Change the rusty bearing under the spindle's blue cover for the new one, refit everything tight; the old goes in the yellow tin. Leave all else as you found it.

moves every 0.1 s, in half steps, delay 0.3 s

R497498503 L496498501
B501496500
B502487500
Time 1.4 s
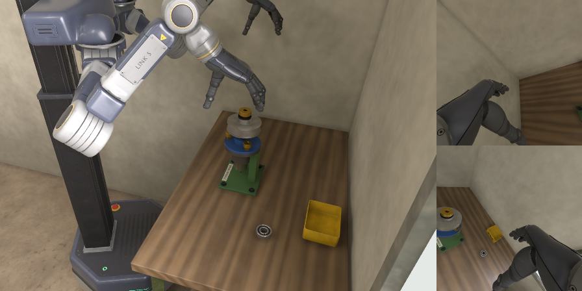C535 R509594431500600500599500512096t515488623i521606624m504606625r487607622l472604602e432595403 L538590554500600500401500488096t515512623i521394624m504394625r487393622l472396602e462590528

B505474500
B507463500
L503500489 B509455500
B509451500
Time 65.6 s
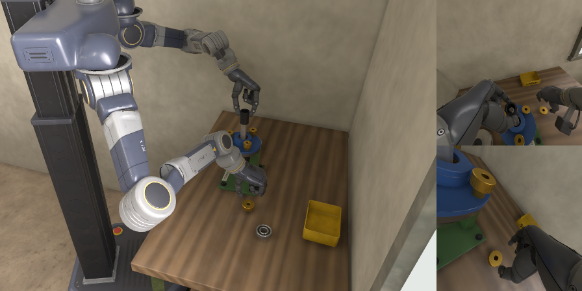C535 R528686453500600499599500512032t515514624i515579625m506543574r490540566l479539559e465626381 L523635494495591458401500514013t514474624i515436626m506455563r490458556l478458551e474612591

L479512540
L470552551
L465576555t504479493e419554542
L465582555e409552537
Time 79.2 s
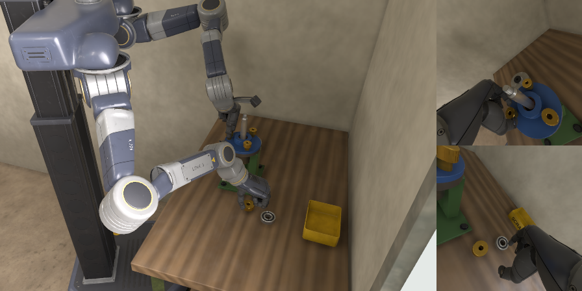C535 R530686441500600499599500512032t515514624i515579625m506543574r490540566l479539559e458620375 L514657498500600500472500404017t514477624i515434625m507456570r490460562l479461556e495574541

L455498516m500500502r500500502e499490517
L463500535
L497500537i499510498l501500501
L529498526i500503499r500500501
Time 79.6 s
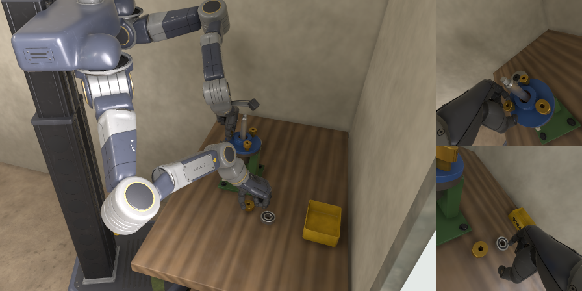C535 R530686441500600499599500512032t515514624i515579625m506543574r490540566l479539559e458620375 L510657494500600500472500404018t516473624i516424627m507456572r490460564l478461558e495575537

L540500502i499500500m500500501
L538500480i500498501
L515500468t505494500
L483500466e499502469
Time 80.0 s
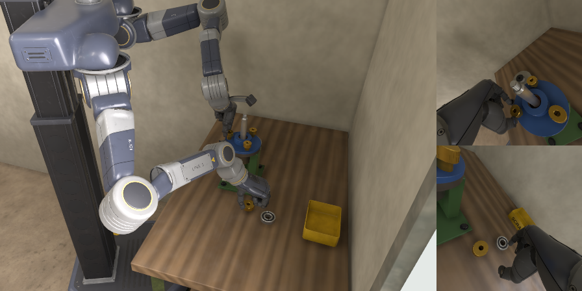C535 R530686441500600499599500512032t515514624i515579625m506543574r490540566l479539559e458620375 L511657500499600500472499404018t511478624i515434625m507457573r490460565l479461559e495573542

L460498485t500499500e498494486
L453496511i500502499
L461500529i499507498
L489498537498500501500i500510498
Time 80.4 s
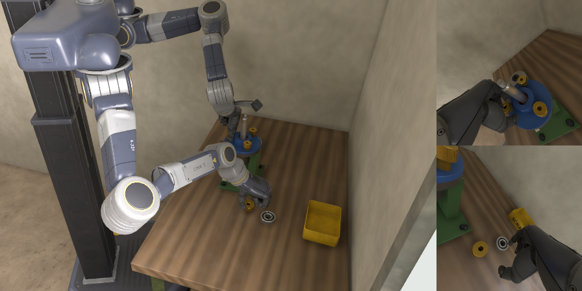C535 R530686441500600499599500512032t515514624i515579625m506543574r490540566l479539559e458620375 L513657493500600500472500404015t515473624i516429626m507457574r490460566l479461559e495575537

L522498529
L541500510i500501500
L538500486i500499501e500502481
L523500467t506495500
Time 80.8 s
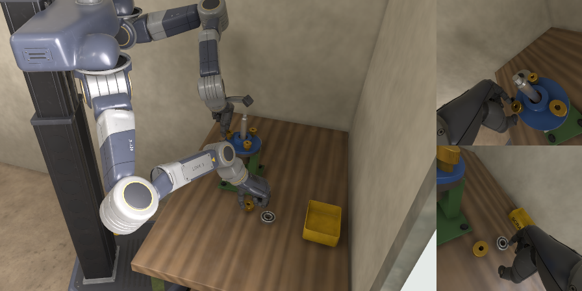C535 R530686441500600499599500512032t515514624i515579625m506543574r490540566l479539559e458621375 L508656500500600500472500404013t515473624i515433625m507457574r490460566l479461559e495574541

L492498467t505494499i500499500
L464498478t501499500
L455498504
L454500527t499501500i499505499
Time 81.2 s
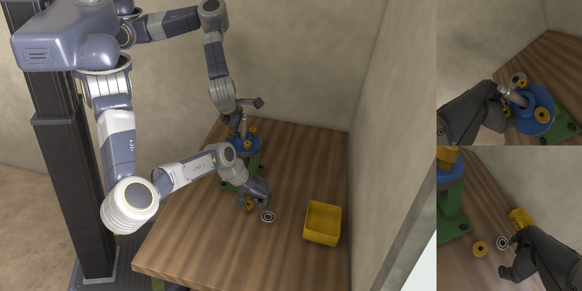C535 R530686441500600499599500512032t515514624i515579625m506543574r490540566l479539559e458621375 L515657495499600500472499404014t515474625i515433626m507457574r490460566l479461559e495574539

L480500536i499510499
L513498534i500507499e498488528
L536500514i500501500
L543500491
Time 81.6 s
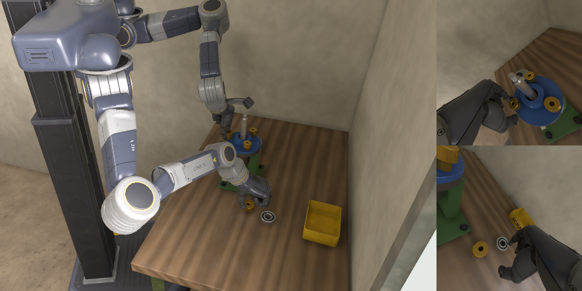C535 R530686441500600499599500512032t515514624i515579625m506543574r490540566l479539559e458621375 L507657497500600499471499404015t516474624i515431625m507457574r490460566l479461559e495574539

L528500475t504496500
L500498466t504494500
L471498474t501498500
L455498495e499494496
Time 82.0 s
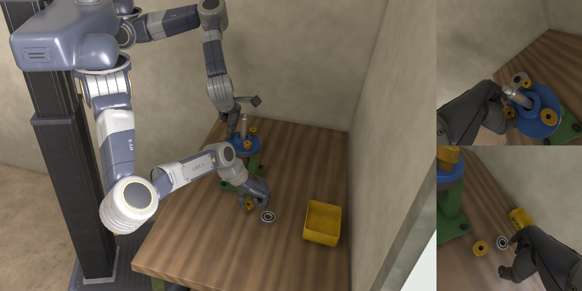C535 R530686441500600499599500512032t515514624i515579625m506543574r490540566l479539559e458620375 L515656498500600499472499404016t514476624i515433625m507457574r490460566l479461559e495574541

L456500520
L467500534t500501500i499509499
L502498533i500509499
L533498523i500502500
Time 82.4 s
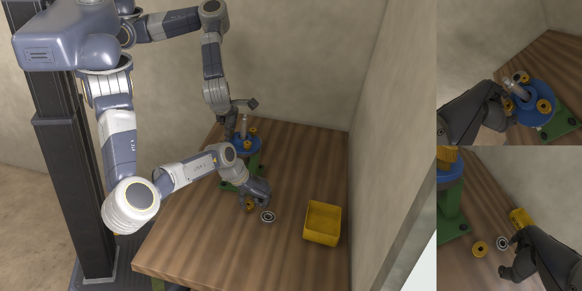C535 R530686441500600499599500512032t515514624i515579625m506543574r490540566l479539559e458620375 L510656495500600500472500404017t515473624i516425626m507457574r490460566l479461559e495574537

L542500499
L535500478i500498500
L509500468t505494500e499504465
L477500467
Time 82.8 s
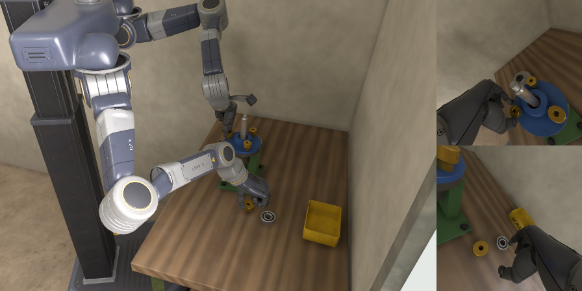C535 R530686441500600499599500512032t515514624i515579625m506543574r490540566l479539559e458620375 L511656500499600499471499404018t511479625i515434626m507457574r490460566l479461559e495574543

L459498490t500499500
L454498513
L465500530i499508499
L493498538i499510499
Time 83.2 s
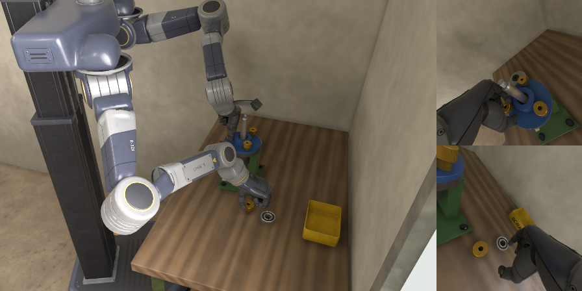C535 R530686441500600499599500512032t515514624i515579625m506543574r490540566l479539559e458621375 L513656493500600500472500404016t516473625i516428626m507457574r490460566l479461559e495575537

L524498528e499492523
L542500506i500501500e500498500
L536500482i500499500e502508479
L519500469t506495499i500498500e501510464
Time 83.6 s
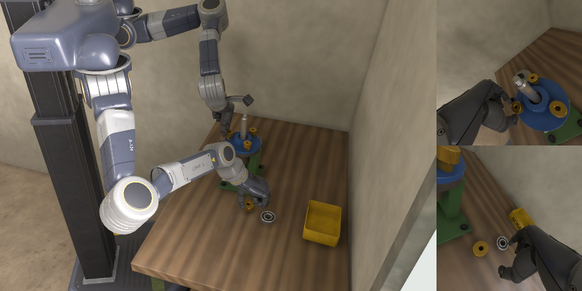C535 R530686441500600499599500512032t515514624i515579625m506543574r490540566l479539559e458621375 L509656500500600499472499404013t515474625i515434626m507457574r490460566l479461559e495574542

L488500468t503496499
L460498481t501499500
L454498508t499500500
L457500528i499506499
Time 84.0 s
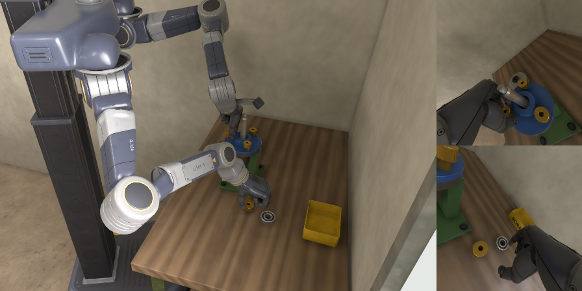C535 R530686441500600499599500512032t515514624i515579625m506543574r490540566l479539559e458620375 L515656495499600500472500404014t515474624i515433626m507457574r490460566l479461559e495574539

L486498534i500510498
L518498532i500505499
L538500513i500501500e499498504
L541500489e500502481
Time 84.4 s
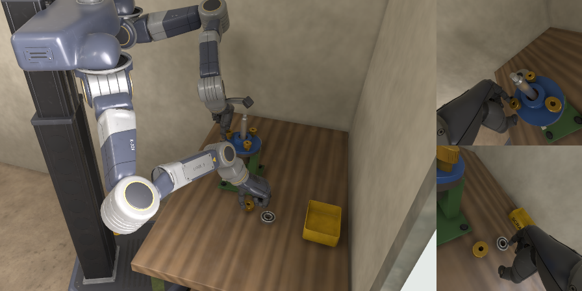C535 R530686441500600499599500512032t515514624i515579625m506543574r490540566l479539559e458620375 L507656497500600499472499404014t515473624i515431626m507457574r490460566l479461559e495574540

L524500471t506495500i500499500e501506468
L501500464t505494500
L490498476t502498500
L491498492t500501500
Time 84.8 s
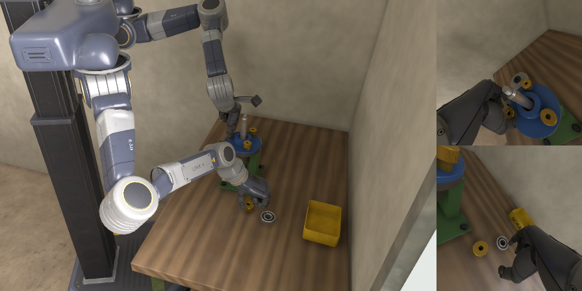C535 R530686441500600499599500512032t515514624i515579625m506543574r490540566l479539559e458620375 L515656498500600499472499404016t513476624i515433625m507457574r490460566l479461559e495574541

Lt499501500
hold
L494498502
L476498503
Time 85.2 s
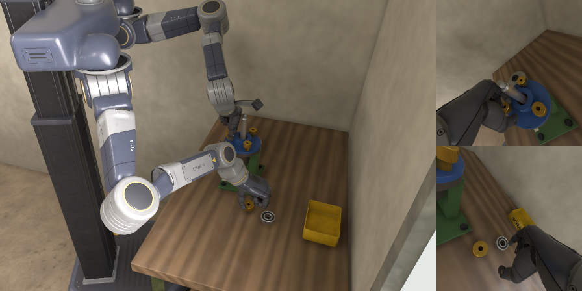C535 R530686441500600499599500512032t515514624i515579625m506543574r490540566l479539559e458620375 L514656493500600500472500404014t516473624i515432625m507457574r490460566l479461559e495575536

L456498508i499502500
L455500525
L472500536i499510499
L508498533i500508499e498488528
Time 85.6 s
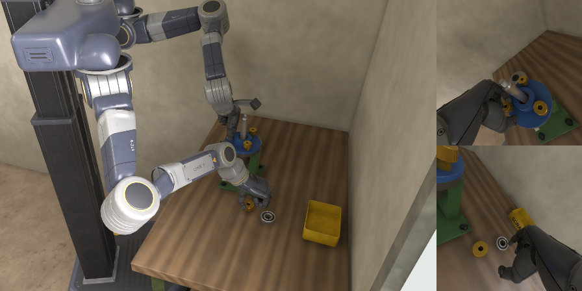C535 R530686441500600499599500512032t515514624i515579625m506543574r490540566l479539559e458620375 L512656494501600500472500404017t515474624i516427626m507457574r490460566l479461559e495575537

L536498520i500502500
L540500494i500499500
L534500475
L506498467t505494499
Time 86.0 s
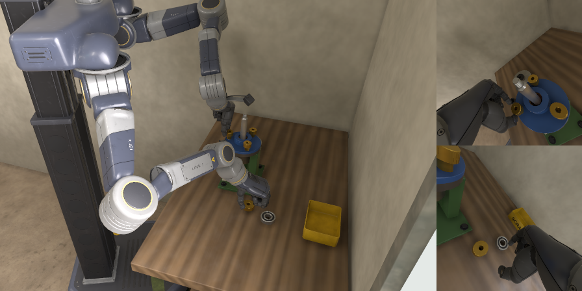C535 R530686441500600499599500512032t515514624i515579625m506543574r490540566l479539559e458620375 L510656500500600499471499404015t513475625i515434625m507457574r490460566l479461559e495573542

L473498469
L456498493t501499500
L451500518t500501500e499492511
L466500532i499508499
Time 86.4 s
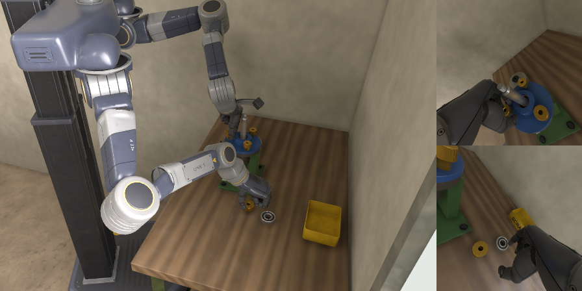C535 R530686441500600499599500512032t515514624i515579625m506543574r490540566l479539559e458620375 L514656494499600500472499404014t515474624i515433625m507457574r490460566l479461559e495575538

L499498536i500509498
L529498524i500503499
L543500503i501500500
L534500481i500498500
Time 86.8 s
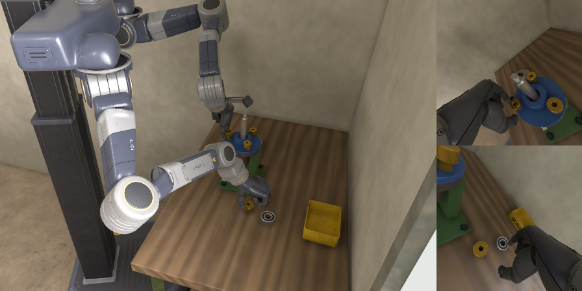C535 R530686441500600499599500512032t515514624i515579625m506543574r490540566l479539559e458620375 L508656498500600500472500404014t515474624i515432626m507457574r490460566l479461559e495573540

L514500466t505494500i500499501
L482500468t502496500e499500469
L459498484
L455498510t499500500
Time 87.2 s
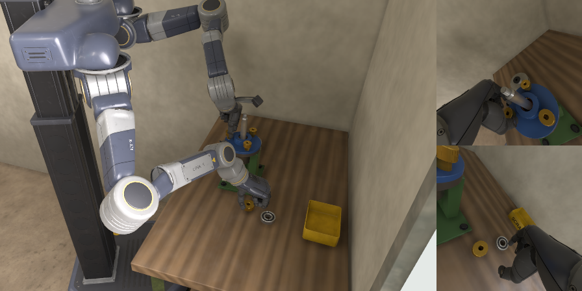C535 R530686441500600499599500512032t515514624i515579625m506543574r490540566l479539559e458620375 L515656497500600500472499404016t514476624i515433625m507457574r490460566l479461559e495574541

L459500530t500501500i499507498
L488498535i499511498
L520498531i500505499
L538500509i500501500
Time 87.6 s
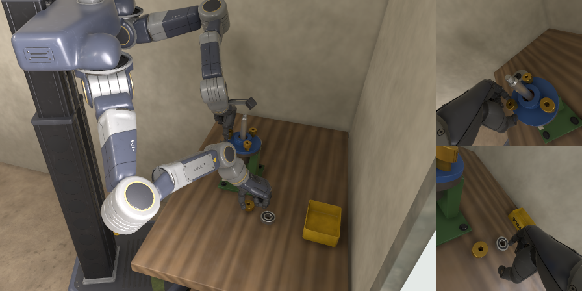C535 R530686441500600499599500512032t515514624i515579625m506543574r490540566l479539559e458620375 L509656496500600500472500404016t515473624i515427627m507457574r490460566l479461559e495574538

L541500485i500499500
L522500470t505495500i500498500e500504466
L491500465t503495499
L464498480t500498500
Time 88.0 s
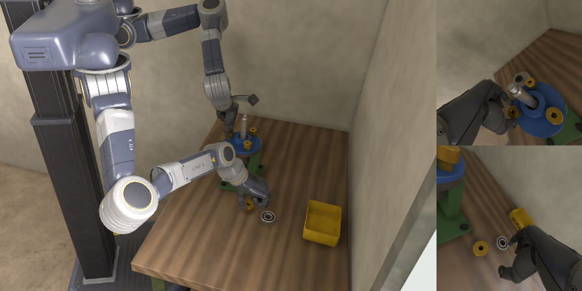C535 R530686441500600499599500512032t515514624i515579625m506543574r490540566l479539559e458620375 L513656499499600499472499404018t512479625i515434625m507457574r490460566l479461559e495574543

L453498504
L458500526t499501500i499505499
L478500536i499510499
L512498532i500508499e498490528
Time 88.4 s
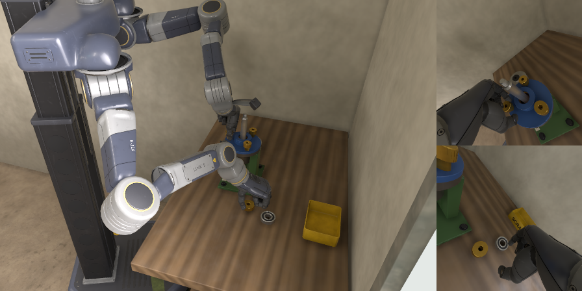C535 R530686441500600499599500512032t515514624i515579625m506543574r490540566l479539559e458620375 L512656494501600500472500404017t516473624i516426626m507457574r490460566l479461559e495575537

L537498518i500501500e499494511
L539500492e501504489
L529500472t505496500e501508470
L500500466t505493500i500499500
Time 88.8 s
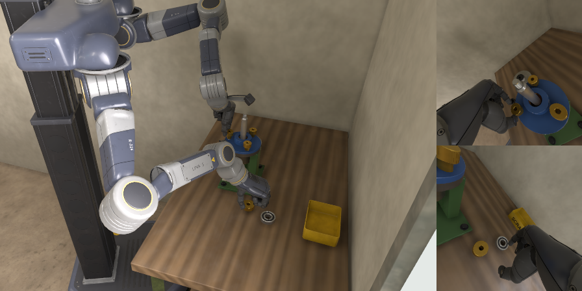C535 R530686441500600499599500512032t515514624i515579625m506543574r490540566l479539559e458620375 L510656500500600499472499404015t513476624i515435625m507457574r490460566l479461559e495573542

L470498472t502498500
L457498497t500499500
L454498519t499501500
L470500532i499509499
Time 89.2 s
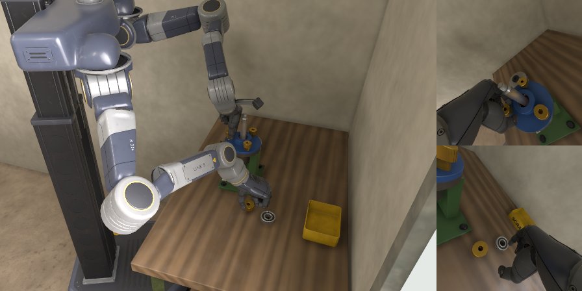C535 R530686441500600499599500512032t515514624i515579625m506543574r490540566l479539559e458620375 L514656494500600500472500404014t515473624i515432625m507457574r490460566l479461559e495574538

L501498537i500509499
L530498522i500502500e498494515
L544500499e499498492
L532500475t504497500
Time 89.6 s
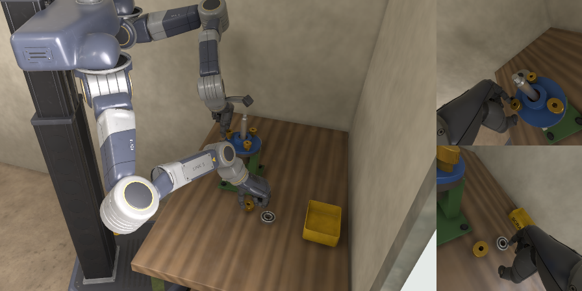C535 R530686441500600499599500512032t515514624i515579625m506543574r490540566l479539559e458620375 L508656499500600499472499404014t515474624i515433625m507457574r490460566l479461559e495574541

L510500465t506494500i500499500
L478498471
L458498488t501499500
L456498514t499500500
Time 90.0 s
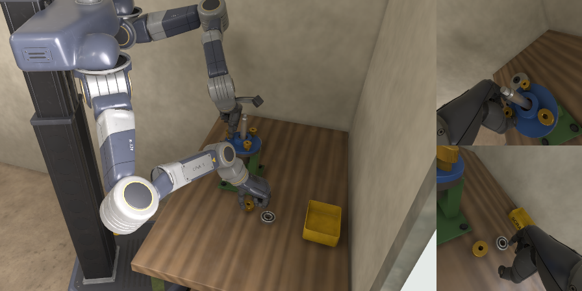C535 R530686441500600499599500512032t515514624i515579625m506543574r490540566l479539559e458620375 L515656496500600500472499404015t514475625i515434625m507457574r490460566l479461559e495574540

L460500532i499507499e500492525
L492498536i499510499e498488528
L526498530i500504500
L541500504i500501500
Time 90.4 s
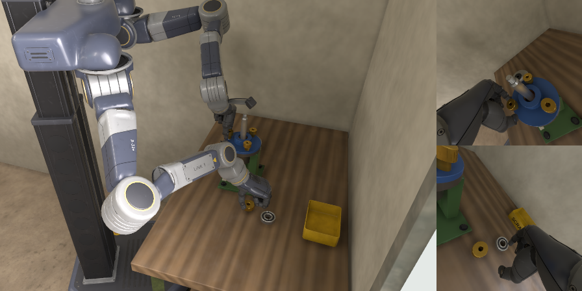C535 R530686441500600499599500512032t515514624i515579625m506543574r490540566l479539559e458620375 L509656496500600500472500404016t515473625i515428626m507457574r490460566l479461559e495575539

L538500482i500499500
L518500469t507495500
L487500466t504496499
L463498482t501499500
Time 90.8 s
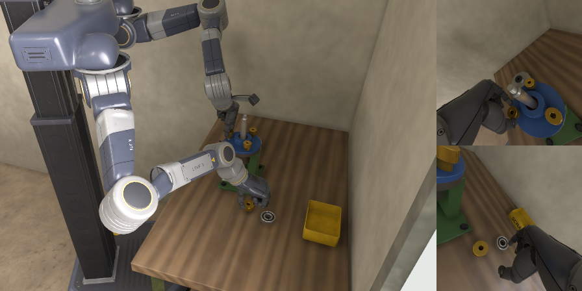C535 R530686441500600499599500512032t515514624i515579625m506543574r490540566l479539559e458620375 L513656499499600499471499404018t511478625i515434626m507457574r490460566l479461559e495573542

L454498506e499492503
L458500528t499501500
L482498537i499510498
L516498531i500506499
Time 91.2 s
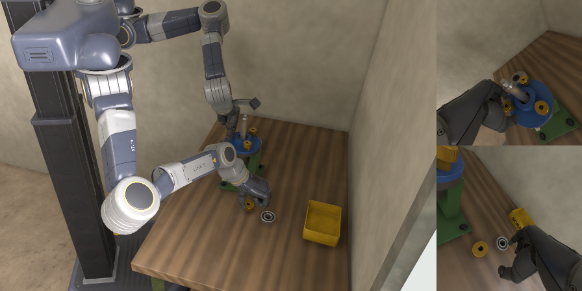C535 R530686441500600499599500512032t515514624i515579625m506543574r490540566l479539559e458620375 L512656494500600500472500404017t516473624i516425627m507457574r490460566l479461559e495575537

L540500513i500501500
L538500488i500499500
L527500473t505495500
L497500484t505494499i500499500e499498484
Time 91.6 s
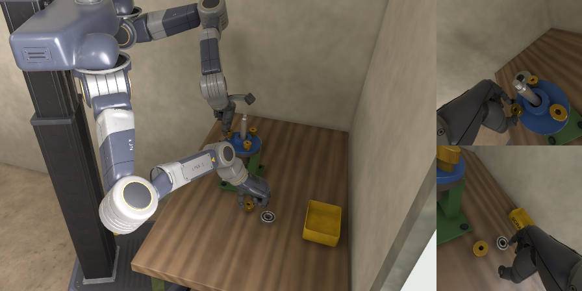C535 R530686441500600499599500512032t515514624i515579625m506543574r490540566l479539559e458620375 L510656500499600499472499404016t512476625i515434625m507457574r490460566l479461559e495573543

L472498505500506500500t501498500
L474498510499534498500
L489498506499564498500t499501500e495478525
L496498501500578500500e493472530
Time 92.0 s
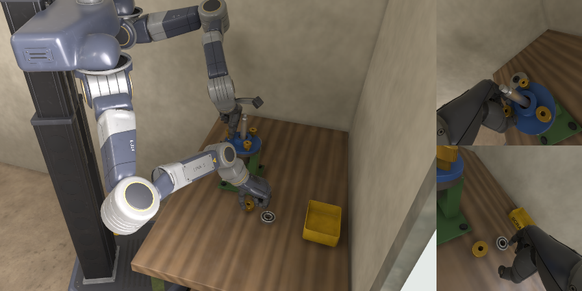C535 R530686441500600499599500512032t515514624i515579625m506543574r490540566l479539559e458620375 L513656496499600500471499404013t516473624i515433625m507457574r490460566l479461559e495574539

L498500501500578500500
L498498501500578500500e488470548
L498498501500574500500
L497498503500544500500
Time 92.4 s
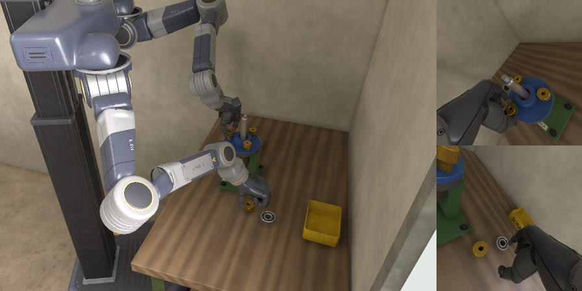C535 R530686441500600499599500512032t515514624i515579625m506543574r490540566l479539559e458620375 L511656497500600500430500429014t515474624i515433625m507457574r490460566l479461559e494570545

L497498503500514500500
hold
hold
L498500501t500496500i500504500
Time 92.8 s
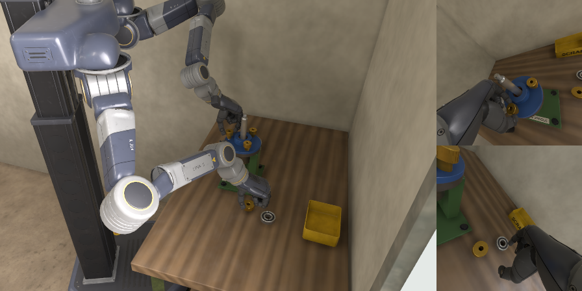C535 R530686441500600499599500512032t515514624i515579625m506543574r490540566l479539559e458620375 L511656497499600500407499464014t515474624i515433625m507457574r490460566l479461559e492565554

L498500501500498500500t500495500i500505500
L497500503500496500500i500505500
Lt500499500i500502500
L498500501500496500500t500494498i501507498m500500499r500500499
